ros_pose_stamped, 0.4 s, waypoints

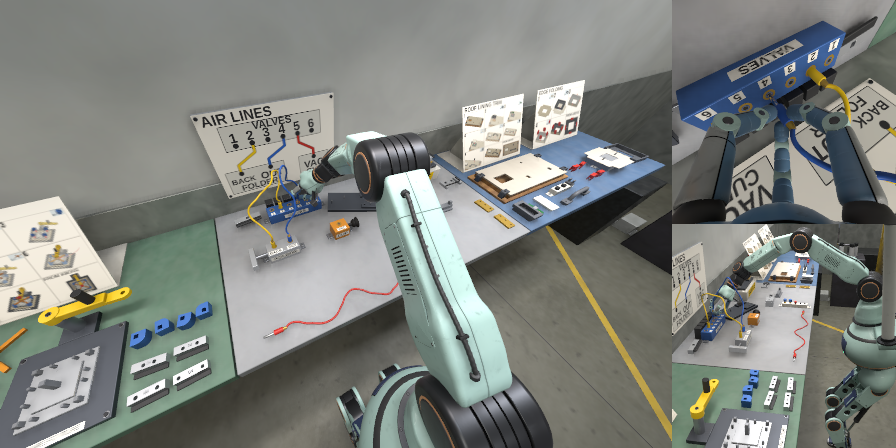R 725 25 944, 51 43 -75, 51 55 66, 13, tips 0 -18 147, 14 4 146, -11 3 146. Base. Head -25 48. Camera 44 177 1521, 61 -28 -74, -42 -91 0
pose: {position: {x: 0.7247, y: 0.0250, z: 0.9441}, orientation: {x: 0.354, y: 0.865, z: 0.315, w: 0.163}}
gripper: {position: 0.0129}
thumb: {thumb_x: 0.0000, thumb_y: -0.0178, thumb_z: 0.1468}
index: {index_x: 0.0140, index_y: 0.0042, index_z: 0.1456}
middle: {middle_x: -0.0107, middle_y: 0.0025, middle_z: 0.1459}
base: {forward: 0.0000, left: 0.0000, turn_left: 0.000}
head: {pan: -0.436, tilt: 0.839}

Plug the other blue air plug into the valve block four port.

pose: {position: {x: 0.7240, y: 0.0266, z: 0.9383}, orientation: {x: 0.351, y: 0.869, z: 0.304, w: 0.170}}
gripper: {position: 0.0000}
index: {index_x: 0.0027, index_y: 0.0030, index_z: 0.1408}
middle: {middle_x: 0.0019, middle_y: 0.0010, middle_z: 0.1403}
head: {pan: -0.434, tilt: 0.839}
